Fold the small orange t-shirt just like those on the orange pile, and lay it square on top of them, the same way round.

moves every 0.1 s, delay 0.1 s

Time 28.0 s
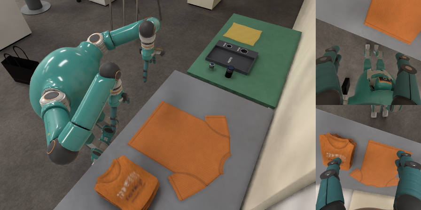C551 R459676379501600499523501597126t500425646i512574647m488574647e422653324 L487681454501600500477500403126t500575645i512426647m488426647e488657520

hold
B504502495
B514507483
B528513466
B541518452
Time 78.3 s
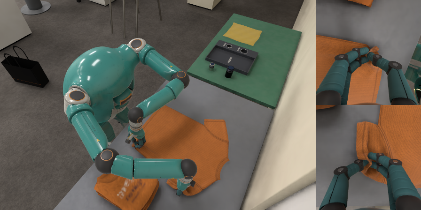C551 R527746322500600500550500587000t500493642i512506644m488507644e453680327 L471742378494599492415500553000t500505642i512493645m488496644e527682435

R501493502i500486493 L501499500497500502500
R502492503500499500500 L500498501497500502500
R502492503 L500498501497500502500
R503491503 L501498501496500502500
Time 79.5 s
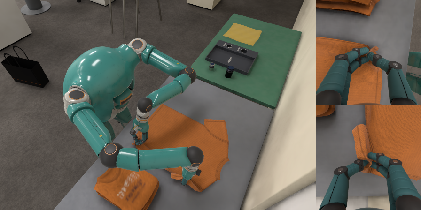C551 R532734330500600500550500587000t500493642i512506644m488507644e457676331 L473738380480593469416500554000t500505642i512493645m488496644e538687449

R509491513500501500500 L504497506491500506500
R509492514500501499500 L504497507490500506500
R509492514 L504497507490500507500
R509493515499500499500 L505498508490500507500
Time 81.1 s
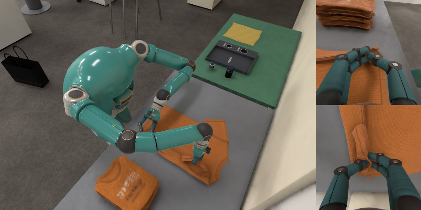C551 R546734352503600493553504585000t500493642i512506644m488507644e471675344 L479737390454552428416499554000t500505642i512493645m488495644e546711495

R505508508 L502504504493500505500
R504507507499500500500 L502504503494500504500
R504507507 L502503503494500504500
R504506506499500500500 L502503503494500504500
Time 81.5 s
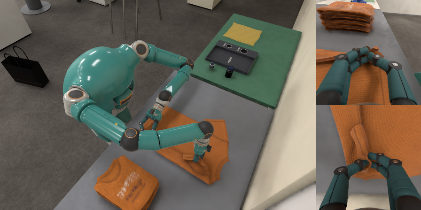C551 R549738355502600491554506584000t500493642i512506644m488507644e473677348 L480739391450539423416500554000t500505642i512493645m488495644e544714502

R504506505 L502503503494500503500
R504505505499500500500 L502503503495500503500
R503505504499500500500 L501503502496500503500
R502505504499500500500 L501502501496500503500
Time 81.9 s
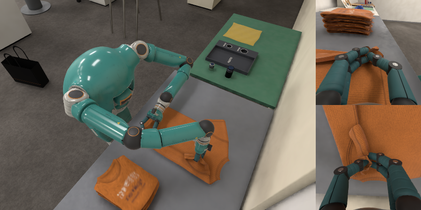C551 R550740358502599490554508584000t500493642i512506644m488507644e475678350 L481740393448531420416500554000t500505642i512493645m488495644e544714506

R502505503499500500500 L501502501496500503500
L501501501
hold
hold
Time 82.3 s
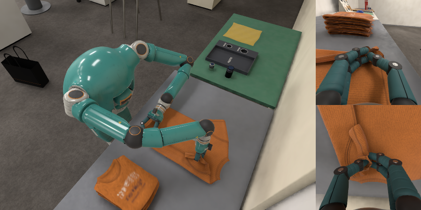C551 R551742359502599489554508584000t500493642i512506644m488507644e476679352 L481740393448525419416499554000t500505642i512493645m488495644e544713507

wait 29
R501500501 L501501501
R503500502 L501501503499499500500
R504500503 L502500505
R505501503 L502500506499500500500
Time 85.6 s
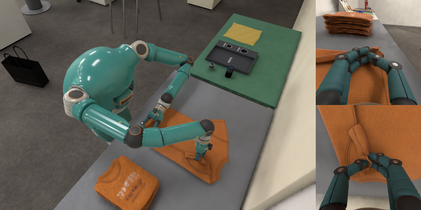C551 R551742359502599489554508584000t500493642i512506644m488507644e477679352 L481740393448525418416500554000t500505642i512493645m488495644e544713507

R505500503499500499500 L503501505499500501500
R505500503 L503501505499500501500
R505500503 L502501505
R504501502 L502501504499500500500
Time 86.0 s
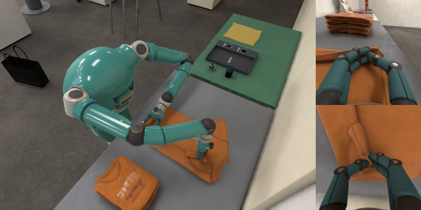C551 R553742360503599488554509584000t500493642i512506644m488507644e478679355 L482741396448523418415500553000t500505642i512493645m488495644e545709509

L501500502
hold
R500500500
hold
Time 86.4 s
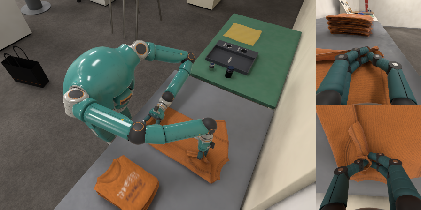C551 R554742361503599488554509584000t500493642i512506644m488507644e479680357 L483741397448523418415500553000t500505642i512493645m488495644e546707509

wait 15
Lt500482490
R501501501501500500500t500513493i500491496m500490495 Lt500488494i500512495m500509495
R501501502502500499500t500501500i500501500m500501500 L500500501t500501500i500502499m500499499
R502501502t500491503i500509502m500508502 Lt500510503i500494501m500491502
R502500502501500499500t500486503i500514502m500513502 L500500501t500515504i500489502m500487502
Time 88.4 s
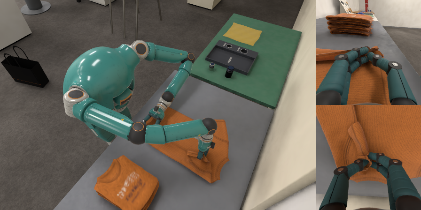C551 R555742361503599489554508584000t500493642i512506644m488507644e479680356 L483741397448523418415500553000t500505642i512492645m488495645e546707509

R502500504501500499500t500487503i500511503m500510502 Lt500512504i500491502
R502500504502500499500t500490501i500510501m500509501 L501500501t500509501i500491501m500491501
R503501504t500495500i500504500 Lt500504500i500496500m500496500
R503501504501499499500t500495500i500505500m500505500 L501500501t500504500i500495500m500496500
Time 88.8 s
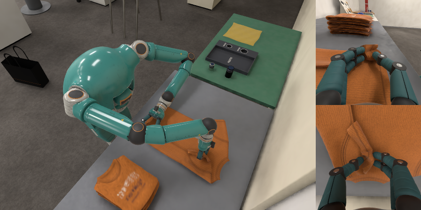C551 R556743362505599491554505584023t500479646i512519647m488519646e479680357 L483741397448523418415500553019t500519646i512483647m488482647e546707509

R503500505501499499500t500497500i500503500 L501500502t500503500m500497500
R504500505501500499500 L502500503501500500500t500504500i500496500m500496500
R505500507500500498500 L502499504
R505500509 L503499506501500499500
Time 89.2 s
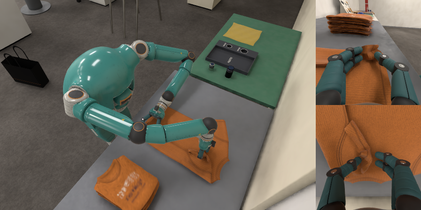C551 R557743364506600493553503585031t500475645i512523646m488523646e480681358 L483741398448523418415500553027t500523646i512478647m488479647e547705510

R505500510500500498500 L504499507501500499500
R506500511 L505499508502500499500m500499500
R507501510500500498500 L506498508
R507500510500500498500e503497507 L506498508501500499500
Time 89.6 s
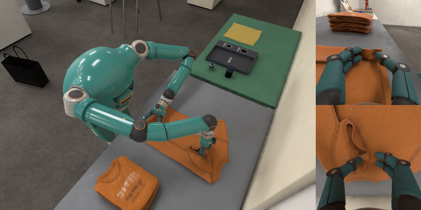C551 R559743369509599493553502585032t500475645i512524646m488524646e481681360 L485740401448525418415500553032t500525646i512476647m488476647e548700511

R506500510500500498500 L505498508501501499500
R506500510500500498500 L505498509503501499500
R506500510501500498500 L505496508504500498500
R506500509501500498500 L505496508504500497500
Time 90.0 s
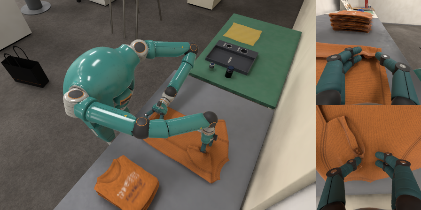C551 R562743373512599493553500585032t500475645i512524646m488524646e482680363 L488739405448528419416500554032t500525646i512476647m488476647e549690512

R505500509501500497500 L505495509505500497500
R505500509501500497500 L506494508505500496500
R505500508501500498500 L506493508505500497500
R506500509501500498500 L507491509505500497500
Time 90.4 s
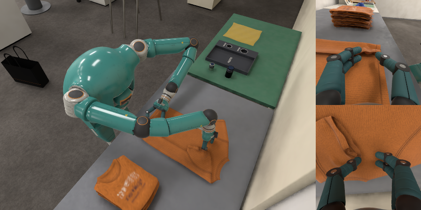C551 R565743377515599494553497585032t500475645i512524646m488524646e483681365 L490737408450536421415500553032t500525646i512476647m488476647e549683514

R506500509501500497500 L508490509505500497500
R505500509501500497500 L507491509506501496500
R505500508501500498500 L506491508505501497500
R503500505 L504494505503500498500
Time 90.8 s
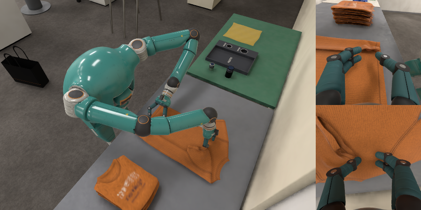C551 R567743381519598495553494585032t500475645i512524646m488524646e484681367 L494734412452544424415500553032t500525646i512476647m488476647e549668513

hold
hold
hold
hold
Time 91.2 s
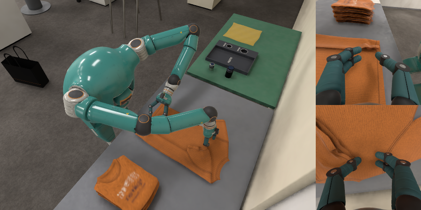C551 R568743382519598496553493585032t500475645i512524646m488524646e484682368 L495732414453547425415500553032t500525646i512476647m488476647e548662513

hold
Le500496497
Rt500497500i500504500m500504500 Lt500503500i500497500m500497500
R498496500t500494500i500506500m500506500 L500498500503500499500t500506500i500494500m500494500
R497491500500500501500 L500496500505499499500
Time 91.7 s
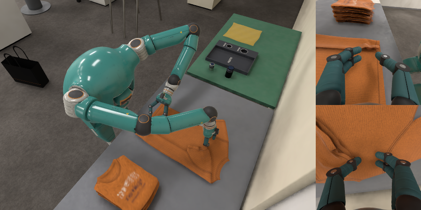C551 R568743382519598496553493585033t500474645i512525646m488525646e484682368 L495732414453547425415500553033t500525646i512476647m488475647e548661512

R495488499 L500496500506498498500
R494487499500500502500 L501496500507497498500
R493487500 L502495500508498498500
R492486500500500502500 L503494499509498497500e496480491
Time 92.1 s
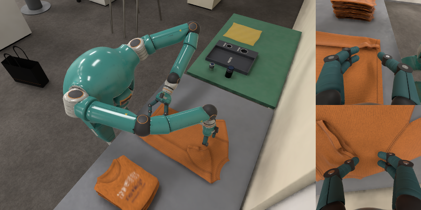C551 R566738382518598496553494585044t500469646i512530647m488530647e483679366 L495731414456554428414498551043t500531646i512471647m488470647e547658512

R490487499500500502500 L505494498509497497500e496487495
R489489499500499503500 L505495500510497497500e498492500
R487491499500500503500 L507495500510497497500
R485492498500500503500e492491487 L508494499511497497500
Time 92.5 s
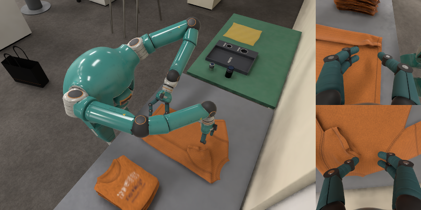C551 R563734382516599496553495585044t500469646i512530647m488530647e482676362 L496729414460564434412495548044t500531646i512470647m488470647e545651510

R481494497 L509494499511497497500
R478495497500500503500 L509494499512497496500
R475495497500500503500 L511495499512497496500
R472494496500500503500 L512495498513496496500
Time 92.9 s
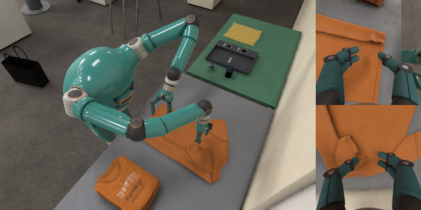C551 R554730380512599495553498585044t500469646i512530647m488530647e478673355 L501727414467577445410491542044t500531646i512470647m488470647e544646507

R468494494500500504500 L513496498513496496500
R466495494500500504500 L514496498513496496500
R464495495500500503500 L515497499512494496500
R463495495500500503500e480492478 L516497500512491497500e494486486
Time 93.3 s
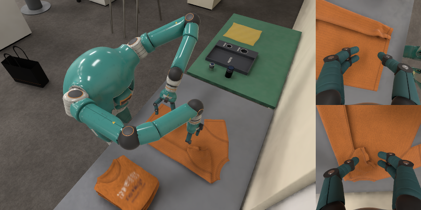C551 R541728378507600495553500585044t500469646i512530647m488530647e471671345 L506725413475588459407489534044t500531646i512470647m488470647e542641501

R462496495500500504500 L520498501511488498500e494487489
R461497495500500504500 L524498501510486498500
R462497496500500504500 L528499502509485498500
R463497497500500504500 L532499502509484497500
